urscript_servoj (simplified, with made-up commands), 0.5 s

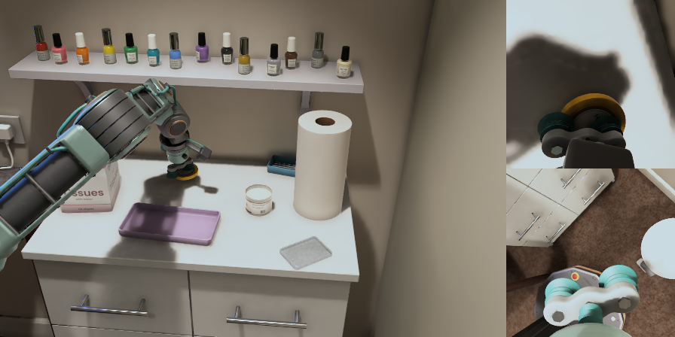R joints 135 23 67 107 40 -35 136, 479 -2 125, 4 47 -88, 83 -51 -23, 40. L joints 127 22 -77 83 -45 -28 103, 371 762 29, 2 33 -94, 72 65 24, 0. Torso joints 448. Camera 557 -313 701, 0 85 -52, 100 1 1
right: servoj([2.3518, 0.4035, 1.1722, 1.8665, 0.6997, -0.6037, 2.3777])
right: rq_move(0)
left: servoj([2.2220, 0.3876, -1.3370, 1.4545, -0.7771, -0.4855, 1.7992])
left: rq_move(255)
set_torso([0.448])

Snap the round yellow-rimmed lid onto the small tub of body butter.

right: servoj([2.3499, 0.4032, 1.1715, 1.8676, 0.6988, -0.6010, 2.3776])
left: servoj([2.1935, 0.1024, -1.3379, 1.6903, -0.7496, -0.2872, 1.7213])
set_torso([0.449])
